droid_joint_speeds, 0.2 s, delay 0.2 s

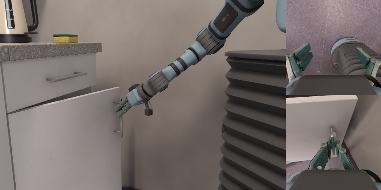R joints -30 56 81 -10 -45 106, 246 -678 597, 34 -73 -59, -91 -42 -1, 12. L joints 12 0 103 0 -115 0, 357 211 603, 0 0 -100, 0 -100 0, 120. Torso joints 169. Camera 624 305 884, -43 -88 -21, -90 44 0

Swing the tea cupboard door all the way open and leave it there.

[-0.15, -0.43, 0.79, -0.31, -0.80, -0.02, 1.00, 0.00, -0.01, 0.00, -0.02, 0.00, -0.01, 0.00, 0.000]
